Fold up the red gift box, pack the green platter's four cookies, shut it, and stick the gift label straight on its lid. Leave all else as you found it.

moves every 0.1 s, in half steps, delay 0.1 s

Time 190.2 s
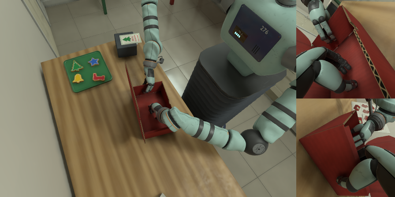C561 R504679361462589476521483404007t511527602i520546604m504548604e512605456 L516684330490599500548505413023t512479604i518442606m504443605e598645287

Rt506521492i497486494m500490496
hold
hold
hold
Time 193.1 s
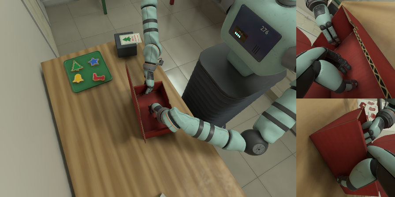C561 R504684362462591481521489403005t510529603i517546605m504547605e511606453 L516684330490599501548506413023t513478604i518442606m504443605e598645287

R498522506500500503500 Lt506505501
hold
hold
L497500500500500500500t506506501
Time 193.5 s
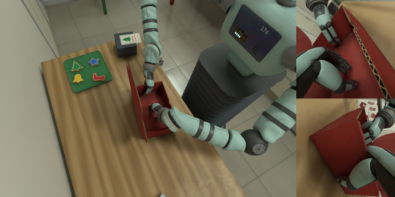C561 R504684362462591481521489403005t510529603i517546605m504547605e511606453 L516684330490599501548506413023t513478604i518442606m504443605e598645287

R496522505
L500500500
Lt502503501
hold
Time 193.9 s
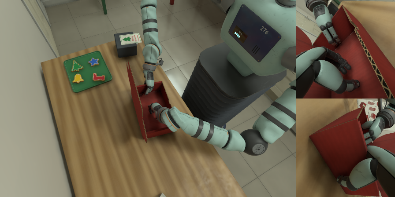C561 R504684362463591481521489403005t510529603i517546605m504547605e511605453 L516684330490599500548505413026t516481605i518442606m504443605e598645287

Lt500502501
L499498502t500501500
Lt499501500
Lt499500500
Lt498499500
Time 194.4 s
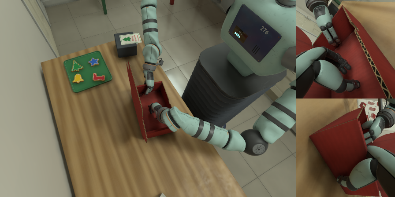C561 R504684362462591481521489403005t510529603i517546605m504547605e511605453 L516684330490599500548505413026t515482605i518442606m504443605e598645287

Rt503506498m500496498 Lm500499500
R498514506t501503499i500498499m500498499 Lt497503499i500496500m500496500
R498504506t500499500i500501500m500501500
R496496505i500501500 Lt497504499
R497488503t500498500i500501500m500501500
R502484501493500502500t500498500i500502500m500502500 L504500501
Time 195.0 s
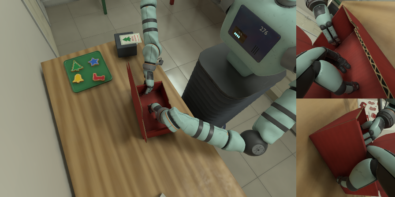C561 R503683362462591482521490403008t510528603i517548605m504549606e511605453 L516684330490599501548506413032t513484604i518439606m504439605e598645287

R504484501486500499500t500496500i500504500m500504500 Lt500499500
R504484498483500499500t501489501i500512500m500512499 L506492499
R503482497484500497500t502484501i500517500m500516499 L504480501501498498500
R501464498487500497500t502480501i500520500m500518500 L503460500
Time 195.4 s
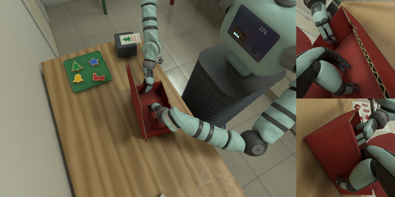C561 R503680362462589475521482404017t510523603i517552605m504554606e513608458 L516684330490599500548505413033t512484604i518438606m504439606e599645286

R502440501t501483500i500517500m500516500 L501442498500500500500
R503422505500504497500t501490500 L503428500
R506414512505512491500t500497500 L504420498t501500500
R510432532509526479500 L508420491501498498500
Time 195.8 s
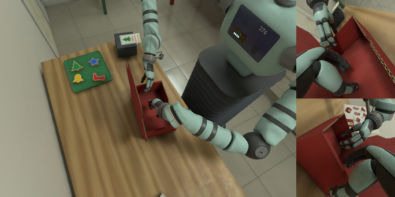C561 R503669362464588470519476405057t512503604i517574605m504573605e513601462 L516672330490599501549505413032t512484604i518438606m504439606e597640283

R513460554514542467500 L516424480501494498500
R514476565516550461500 L530446463501488496500
R516480569517552460500e517448524 L541474443502482494500
R515482561516548461500e516450518 L547492433501478493500e556496463
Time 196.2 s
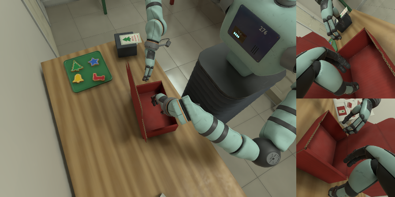C561 R506659373478597487487484402059t512503604i517575605m504575605e515587467 L519657325491600500553505416032t513484604i518438606m504439606e598632275

R514486550514540467500 L551496431501478493500
R508492532509526479500 L551500431501478493500
R503494513 L548496431501478493500
L543498440501480493500
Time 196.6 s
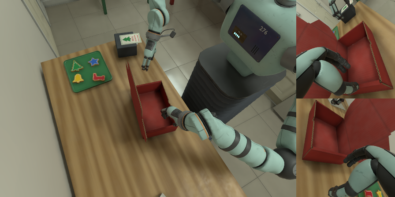C561 R509656384499600499457499409059t512503604i517575605m504575605e519579472 L530656310496600500567503426032t513484604i518438606m504439606e612631267

L536498452501484493500
L521498471501490496500
L509498489
hold
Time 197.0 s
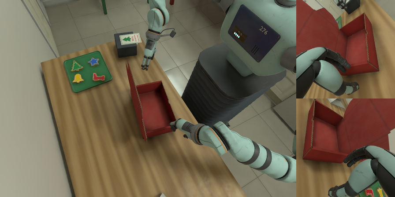C561 R509656384500600500457500410059t512503604i517575605m504575605e519579472 L538656300500600501576500435032t513484604i518438606m504439606e622627262

hold
hold
hold
Re498502499 L502496501e496510502
R502496501e500504500 Le494512498
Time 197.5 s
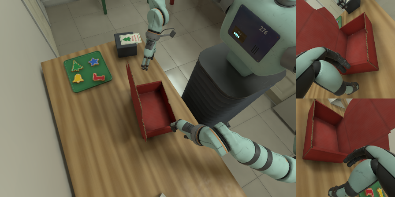C561 R508656384500600500457500410059t512503604i517575605m504575605e519579472 L538656299501600501576500435032t513484604i518438606m504439606e622627262

Re502506501 L502496501e495510493
Re500508503 Le495508491
Re500512503 Le493510489
Re502514504 Le492514488
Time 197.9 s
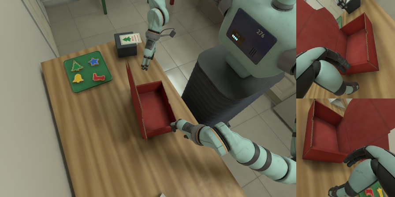C561 R508656384500600500457500410059t512503604i517575605m504575605e519580472 L538656299500600501576500435032t513484604i518438606m504439606e621629261

R503494500e503516505 Le489516486
Re502520507 Le489516486
Re504522508 L502494501e489514486
Re503520505 Le489512486
